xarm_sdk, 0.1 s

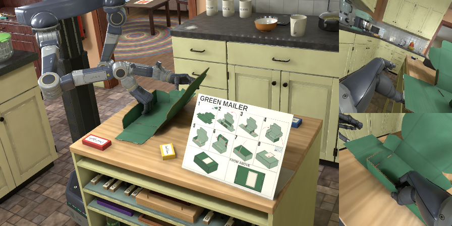R 489 -30 21, -28 8 -96, 84 49 -21, 0, tips 16 41 123, 21 54 124, 3 52 124, -12 47 120, -27 53 109. L 490 271 6, 77 -50 -38, -62 -72 -31, 93, tips 14 7 124, 21 -101 126, 4 -101 126, -13 -102 121, -27 -98 106. Base. Camera 1815 -1149 885, -64 62 -46, 73 68 -9
right.set_servo_cartesian([489.1, -29.9, 21.1, -167.5, -11.9, 117.6])
right.set_gripper_position(0)
right.move_thumb(15.6, 41.2, 123.3)
right.move_index(21.3, 54.5, 124.3)
right.move_middle(3.2, 51.5, 123.7)
right.move_ring(-11.6, 47.4, 120.4)
right.move_little(-27.4, 52.5, 109.3)
left.set_servo_cartesian([490.1, 271.2, 5.8, -141.2, -60.4, -75.7])
left.set_gripper_position(825)
left.move_thumb(14.5, 7.1, 124.5)
left.move_index(20.7, -100.7, 125.9)
left.move_middle(3.9, -101.5, 125.5)
left.move_ring(-12.6, -101.9, 121.4)
left.move_little(-27.3, -97.5, 105.8)
base.move(0.0, 0.0, 0.0)

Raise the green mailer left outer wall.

right.set_servo_cartesian([487.2, -29.7, 15.4, -166.9, -11.9, 117.9])
right.move_thumb(13.6, 79.3, 100.2)
right.move_index(18.6, 28.8, 109.6)
right.move_middle(4.6, 42.6, 118.7)
right.move_ring(-11.2, 44.9, 119.2)
right.move_little(-27.3, 52.6, 109.3)
left.set_servo_cartesian([492.0, 270.2, 15.3, -141.3, -60.4, -75.6])
left.set_gripper_position(832)
left.move_thumb(15.3, 7.3, 124.9)
left.move_index(20.7, -100.7, 126.0)
left.move_middle(4.0, -101.6, 125.5)
left.move_ring(-12.6, -101.5, 121.7)
left.move_little(-27.8, -100.2, 104.3)
